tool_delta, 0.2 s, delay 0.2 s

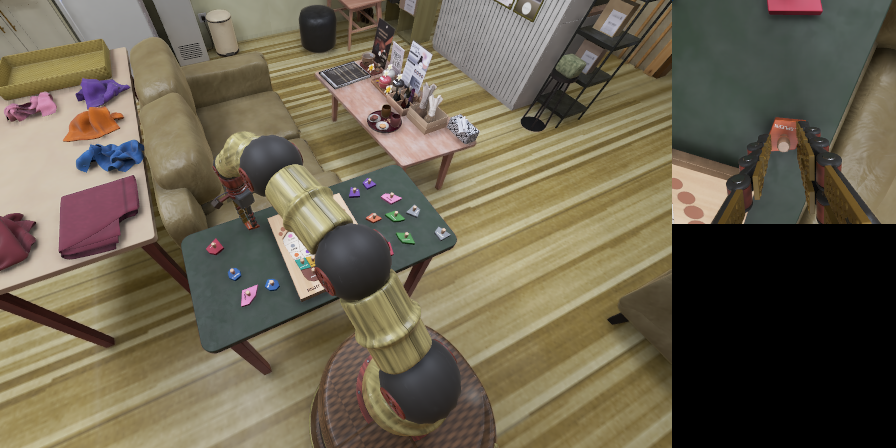R -312 927 646, 1 100 0, -72 1 70, 28. Base. Camera 966, 0 83 56, 100 -1 0

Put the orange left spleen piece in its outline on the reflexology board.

R501500504500500500493 B500500500
